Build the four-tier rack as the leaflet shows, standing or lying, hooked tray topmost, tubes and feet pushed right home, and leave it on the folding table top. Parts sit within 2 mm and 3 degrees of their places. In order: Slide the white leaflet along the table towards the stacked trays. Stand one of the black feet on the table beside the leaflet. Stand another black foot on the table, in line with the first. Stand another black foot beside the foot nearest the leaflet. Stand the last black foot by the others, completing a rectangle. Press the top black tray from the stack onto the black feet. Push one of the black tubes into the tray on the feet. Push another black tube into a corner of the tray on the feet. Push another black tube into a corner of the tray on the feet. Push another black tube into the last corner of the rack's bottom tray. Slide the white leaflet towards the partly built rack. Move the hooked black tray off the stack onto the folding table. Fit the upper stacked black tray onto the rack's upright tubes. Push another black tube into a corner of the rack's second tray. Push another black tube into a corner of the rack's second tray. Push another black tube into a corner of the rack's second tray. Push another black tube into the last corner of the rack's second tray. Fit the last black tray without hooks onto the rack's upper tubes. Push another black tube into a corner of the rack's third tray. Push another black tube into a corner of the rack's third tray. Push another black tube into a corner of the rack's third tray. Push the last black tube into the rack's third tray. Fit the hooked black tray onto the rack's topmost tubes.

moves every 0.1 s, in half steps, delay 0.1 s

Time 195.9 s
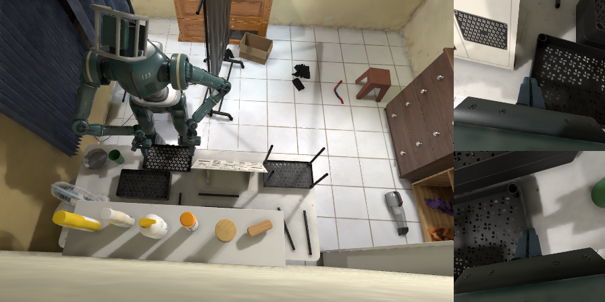C567 R370892407498594466400500506002e310802412 L448891407496577436400500507002e498818492

R498498501
hold
hold
hold
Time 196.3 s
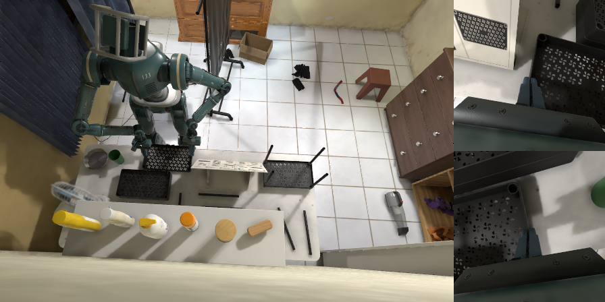C567 R370892407498594466400500506002e310801412 L448891407495577436400500507002e498818492

hold
R498500501500500500520 L502500499500498500520
hold
hold
hold
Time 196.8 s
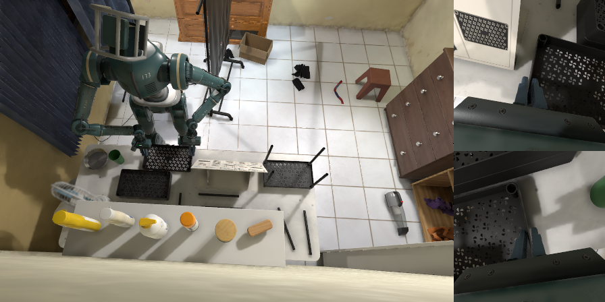C567 R370892407498594466400500506015e309801412 L448891407496577436400500506013e498818492

hold
hold
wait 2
R500460506 L501460508
R498422513e482464485 L500422513
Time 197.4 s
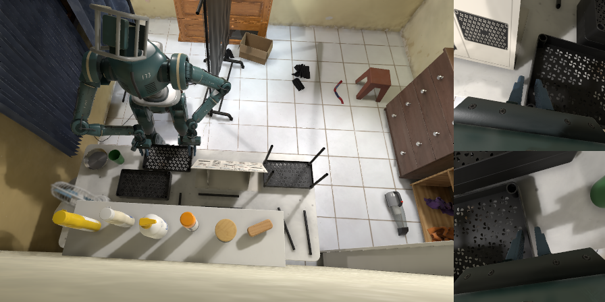C567 R370891408498594466400500506022e310801412 L448890408496577436400500506022e498818492

R490422501503500501500e476454485 L489422497502500499500
R479444480504500501497e467452490 L477442474504500499497
R465456457506500500500e456446495 L462454449506500500500
R454464442508500499500e450442502 L452464431508500499500
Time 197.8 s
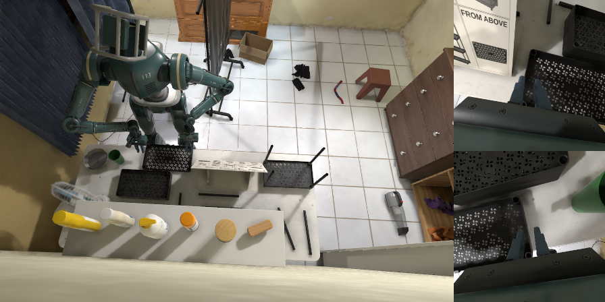C567 R367876406498595468400500506019e304792409 L445875405496578438400500506019e502815490

R449474433508500499500e452446507 L447472423508500499500
R449480428508500499500e459452509 L447480421508500499500
R449484426508500499500e465456509 L447486421508500499500
R449490428508500499500e473464509 L449490420506500500500
